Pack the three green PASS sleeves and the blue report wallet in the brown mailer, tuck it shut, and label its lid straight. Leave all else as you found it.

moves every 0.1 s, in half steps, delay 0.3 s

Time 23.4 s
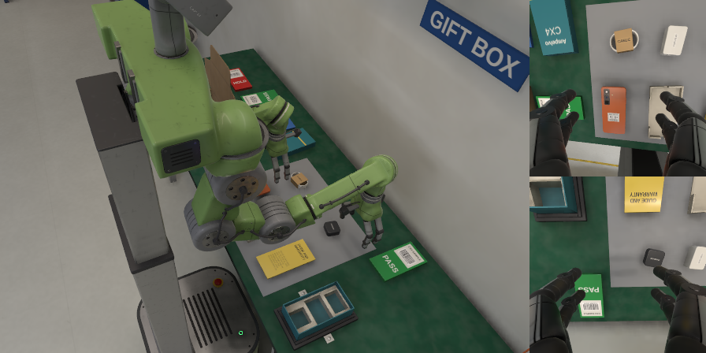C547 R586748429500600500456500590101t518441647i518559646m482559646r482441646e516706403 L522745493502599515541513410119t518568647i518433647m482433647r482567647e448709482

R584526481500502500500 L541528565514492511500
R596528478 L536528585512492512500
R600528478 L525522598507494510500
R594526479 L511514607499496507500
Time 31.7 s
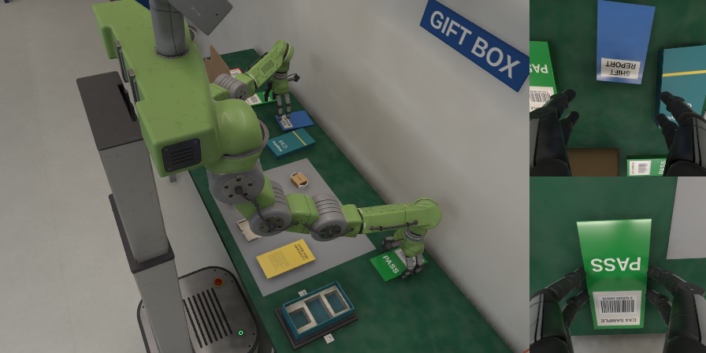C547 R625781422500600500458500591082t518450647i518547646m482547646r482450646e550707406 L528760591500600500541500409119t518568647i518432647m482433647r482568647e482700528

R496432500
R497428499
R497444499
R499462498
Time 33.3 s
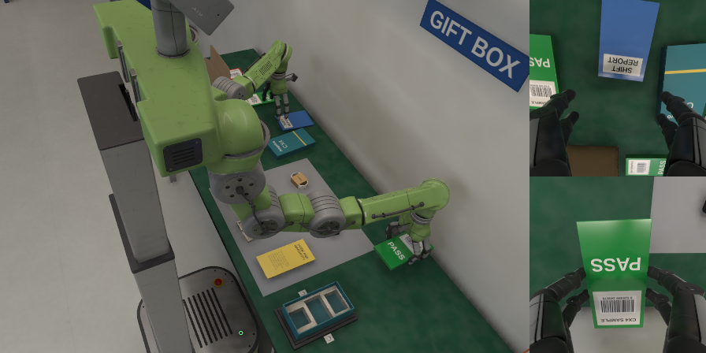C547 R622761423500600500451500587082t518450647i518547646m482547646r482450647e546704406 L523759590500600503547503412119t518568647i518432647m482433647r482568647e478702524

R440484523498464501500 L415484482513468500500
R459490516498474501500e470494503 L441490487509478500500e479512479
R478496510501486502500e485494500 L468494493505486502500e486512484
Re496498502 Le495506494
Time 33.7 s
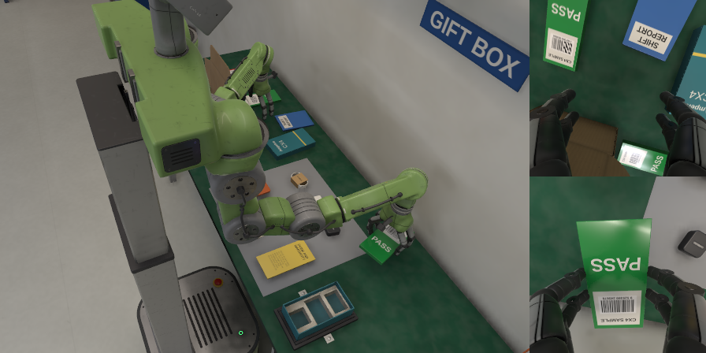C547 R607757428502600499429502570082t518450647i518547646m482547646r482450647e534707406 L503756585498599514568512427120t518568647i518432647m482433647r482568647e466709511

L497500497
R499496498
hold
hold
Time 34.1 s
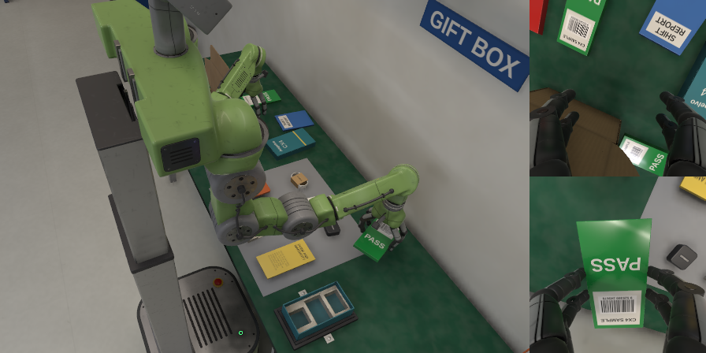C547 R605757430501600499425501566082t518450647i518547646m482547646r482450647e532706406 L499755585496599517572514432120t518568647i518432647m482433647r482568647e464711509

hold
R497496497 L497500499
L497500499
hold
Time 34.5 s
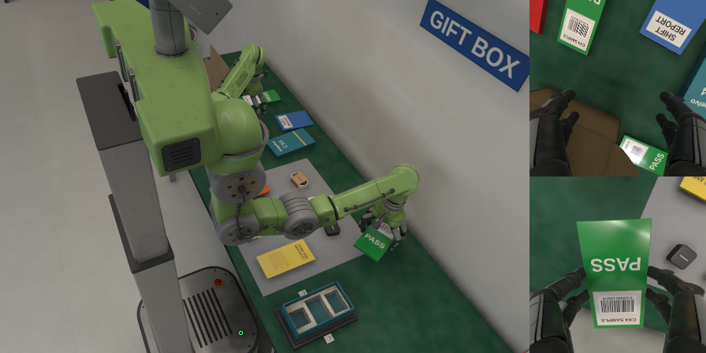C547 R605757430501600499425501566082t518450647i518547646m482547646r482450647e532706406 L499755584496599516572514432120t518568647i518432647m482433647r482568647e464711509

hold
B500501497
B499503488
B498506475
L497498499 B498508462
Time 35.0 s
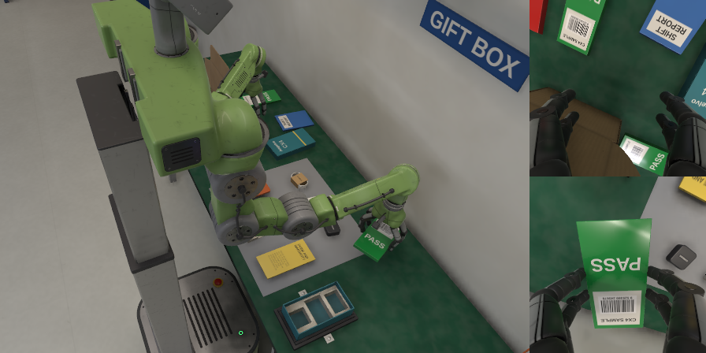C547 R604757429501600499425501566082t518450647i518547646m482547646r482450647e531706406 L499755585496599516572514432120t518568647i518432647m482433647r482568647e464711509

B497511451
B496514441
B496516434
B496516429
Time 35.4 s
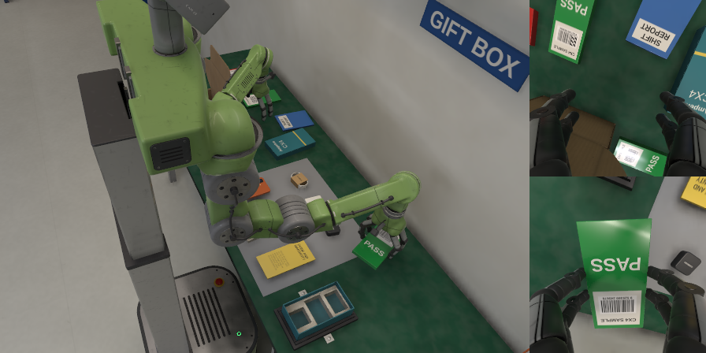C547 R602757418501600499431501572082t518450647i518547646m482547646r482450647e526706400 L510755582498599517566514426120t518568647i518432647m482433647r482568647e470711510

Ri500485500m500485500r500518499 B496517426
R499498498 B496517425
B496517427
B497516432
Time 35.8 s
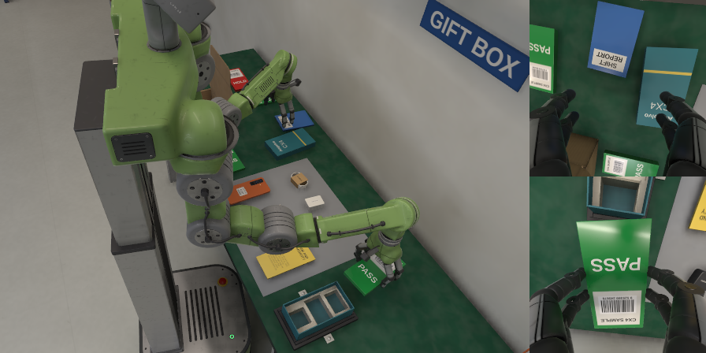C547 R594757397501600499445501583081t518450647i518547646m482547646r482450647e517706393 L532755574501599517552514415120t518568647i518432647m482433647r482568647e479711510

B497514440
B497511449
B497509459
B498507472
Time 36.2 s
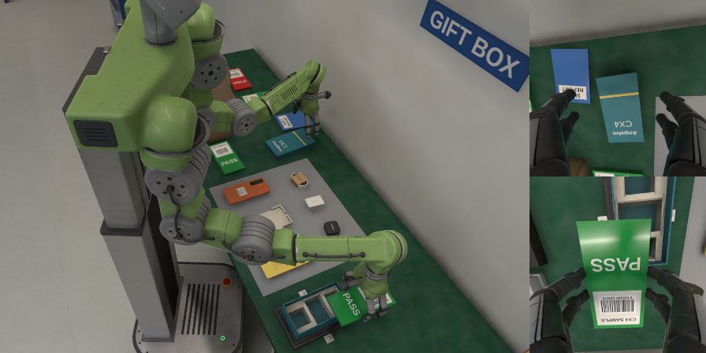C547 R577757370500600499466501594081t518450647i518547647m482547647r482450647e501706385 L561755557505599516530514406120t518568647i518432647m482433647r482568647e495711508

R497498499 B499504485
hold
R498498501498500501500
hold
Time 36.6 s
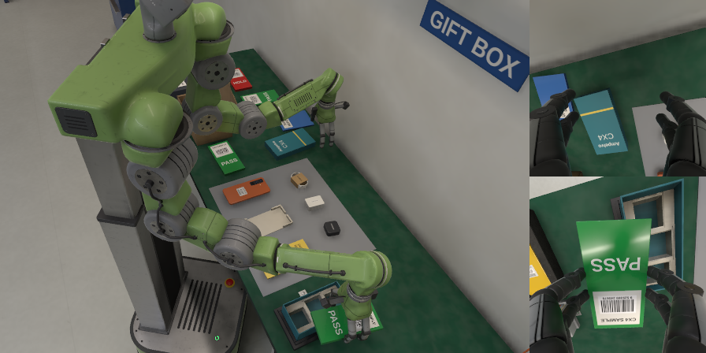C547 R568757360500600499477501597081t518450647i518547647m482547647r482450647e494706383 L571755548506599516519514403120t518568647i518432647m482433647r482568647e499711506

R497498499
hold
hold
hold
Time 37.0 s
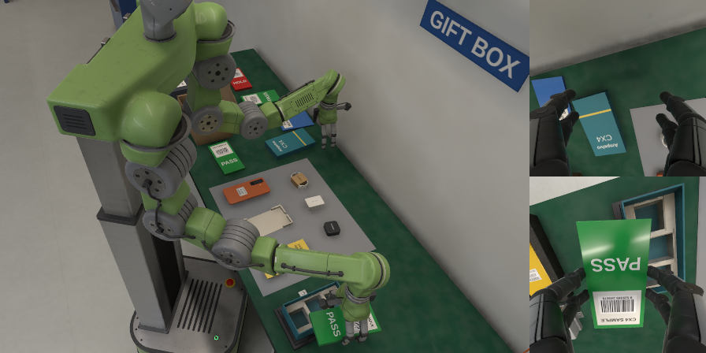C547 R567757360500600498477502597081t518450647i518547647m482547647r482450647e494706383 L572755547506599516519514403120t518568647i518432647m482433647r482568647e499711506

R495496509500494500500 L491500515498498501500
R492496521500486500500 L483502534496498502500
R490496531500478500500 L473504561493496503500
R488496536500476500500 L463506583491492504500
R489496534500478500500 L457508599491490504500
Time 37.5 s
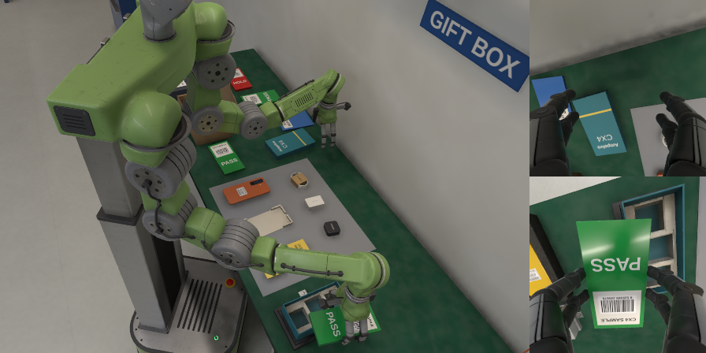C547 R567757360500600498475502597081t518450647i518547647m482547647r482450647e494706384 L571755549506599515519514403120t518568647i518432647m482433647r482568647e500711507

R492496526500482500500 L453510605490490502500
R494496511 L453508605490490502500
L453508603492490502500
L455508598494490501500
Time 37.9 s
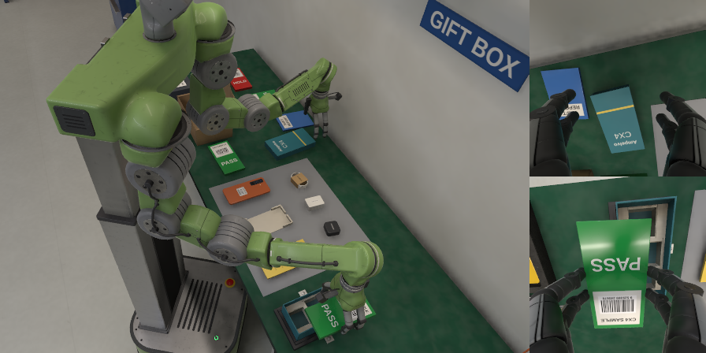C547 R565756367500600498460502592081t518450647i518547647m482547647r482450647e491707387 L564757565502600509524508403120t518568647i518432647m482433647r482568647e501708515

L458508587496492502500
L468506565498494501500
L480504542500496500500
L489500518
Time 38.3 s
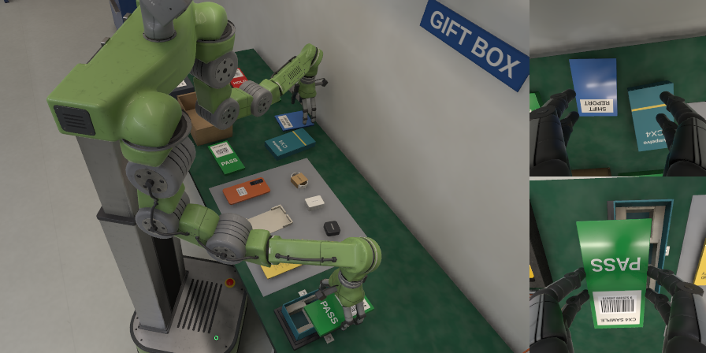C547 R565756369500600498456502590081t518450647i518547647m482547647r482450647e490707387 L554759588501600501531501405120t518568647i518432647m482433647r482568647e503704529

hold
hold
hold
hold
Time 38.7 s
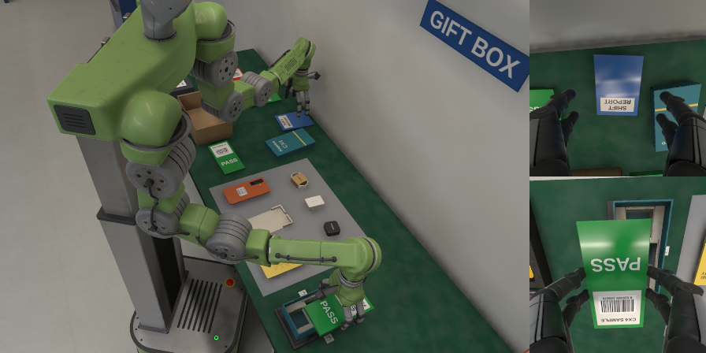C547 R565756369500600498456502590081t518450647i518547647m482547647r482450647e490707387 L549761598500600499534499406120t518568647i518432647m482433647r482568647e503702536

L498498501
L498504501
L499514498
L498528496
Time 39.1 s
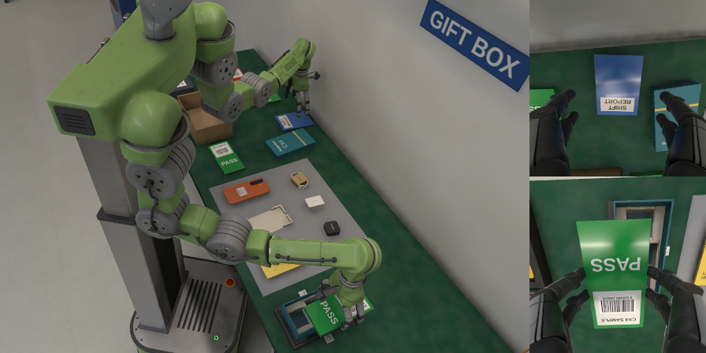C547 R565756369500600498456502590081t518450647i518547647m482547647r482450647e490707387 L549761598500600500534500406120t518568647i518432647m482433647r482568647e503702536

L499544498
L499556498
L497560499
L497554499
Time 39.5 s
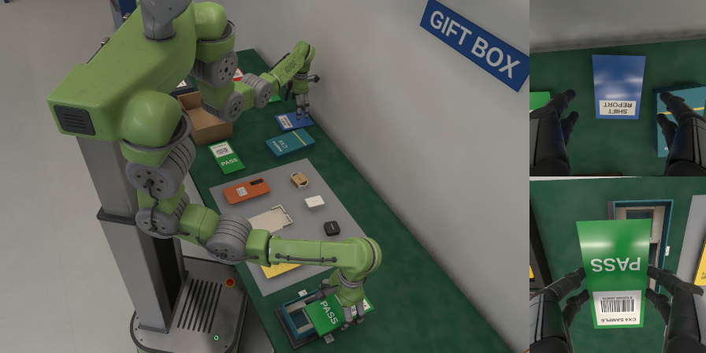C547 R565756369500600498456502590081t518450647i518547647m482547647r482450647e490707387 L549767598500600500534500406120t518568647i518432647m482433647r482568647e503704536

L497542499
R497498499 L497528499
L497520497
L497510499
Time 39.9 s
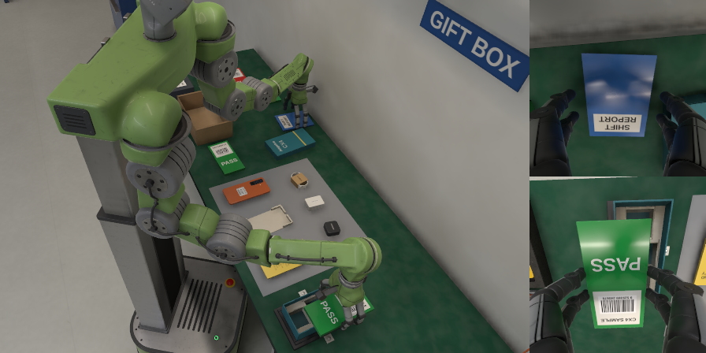C547 R565756369500600498456502590081t518450647i518547647m482547647r482450647e490707387 L549778598500600499534500406120t518568647i518432647m482433647r482568647e503707537

hold
hold
hold
Lt500494500i500505500m500505500r500494500
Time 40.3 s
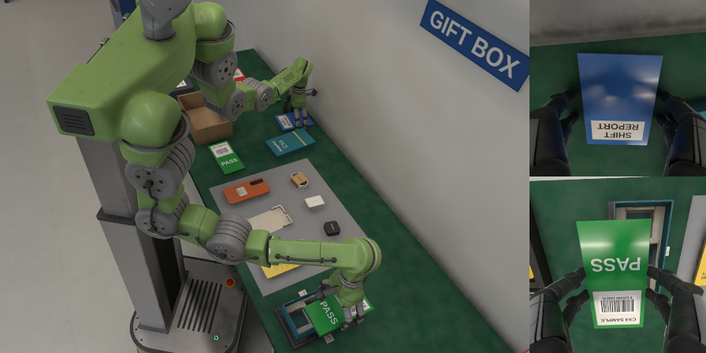C547 R565756369500600498456502590081t518450647i518547647m482547647r482450647e490707387 L549781598500600500534500406120t518568647i518432647m482432647r482568646e504708537

Lt500488500i500511500m500510500r500488500
Lt500487500i500512500m500512500r500487500
Li500512500m500513500r500487500
Lt500502501i500506500m500506500r500493501
Li500504501m500504501
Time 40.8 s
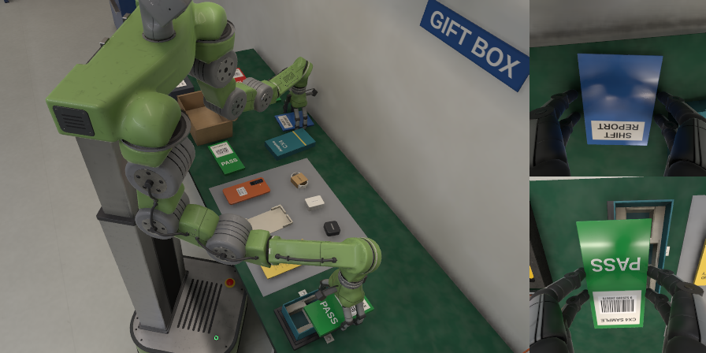C547 R565756369500600498456502590081t518450647i518547647m482547647r482450647e490707387 L549781598500600500534500406105t518560646i518439646m482439646r482560646e504708537

Lt500499502i500510502m500509502r500488502
Lt500493502i500516502m500516502r500481502
L498508495t500491501i500518501m500518501r500479501
Lm500518501
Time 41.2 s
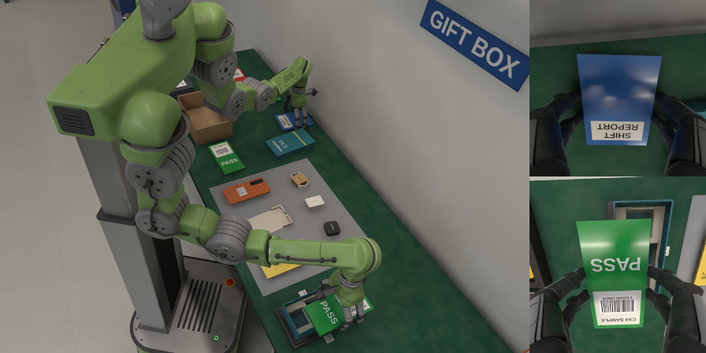C547 R565756369500600498456502590081t518450647i518547647m482547647r482450647e490707387 L549781599501600500534500406103t518561647i518442646m482442646r482559646e504708537

Li500517501r500480501
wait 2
L497502497
L496490495
L497468497
L497442497
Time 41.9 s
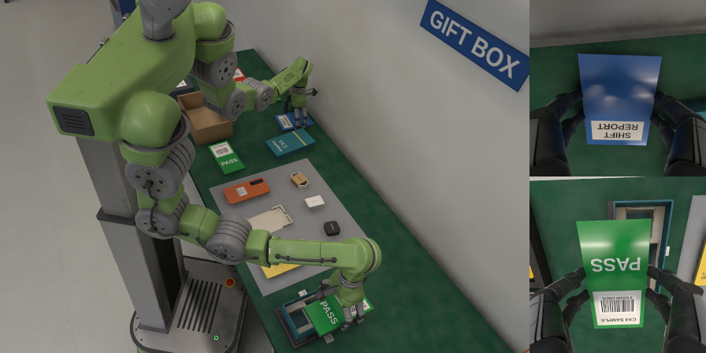C547 R565756369500600498456502590081t518450647i518547647m482547647r482450647e490707387 L549781598500600500534500406100t518559648i518443647m482443646r482558646e504708537

L498424490500496500500
L499418478500492500500
L501428453503482501500
L500446428503470501500
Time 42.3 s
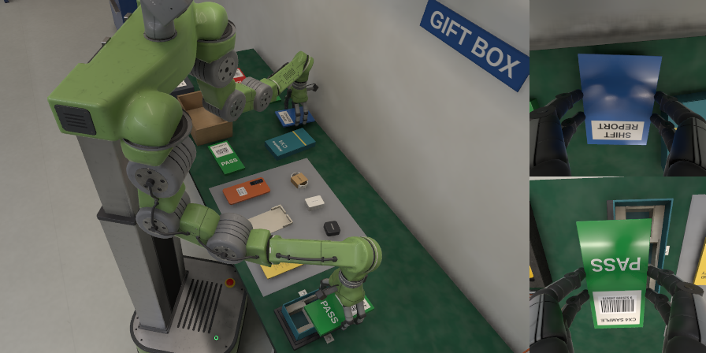C547 R565756369500600498456502590081t518450647i518547647m482547647r482450647e490707387 L549771597500600500535500406099t518559648i518444647m482443647r482558646e503706535

L501462407502462499500
L502470394504456498500
L501476387502454499500
L500478385499456498500
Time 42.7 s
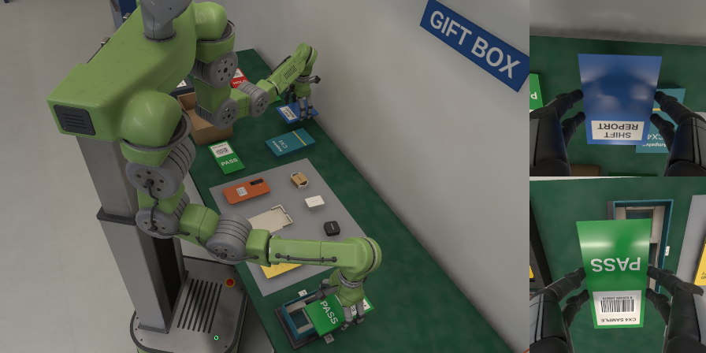C547 R565756369500600498456502590081t518450647i518547647m482547647r482450647e490707387 L550759584501600503553502415099t518559648i518444647m482443647r482558646e499707524

L500482385499458498500
L499486386499458498500
L497490387497460497500
L494492386495462498500
